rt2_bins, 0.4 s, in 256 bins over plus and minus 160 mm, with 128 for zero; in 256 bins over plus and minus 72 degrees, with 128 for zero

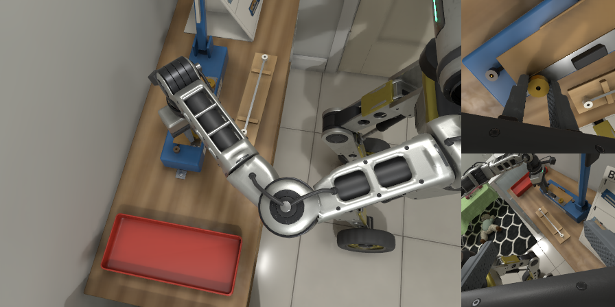R 303 -308 406, 33 79 -52, 83 -50 -23, 110. L 517 129 74, 0 0 -100, -76 -64 0, 25. Base. Camera 351 489 847, 10 -38 -92, -99 -11 -6

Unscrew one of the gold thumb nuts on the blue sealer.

0 128 128 128 128 128 128 0 128 128 128 128 127 213 211 128 128 128
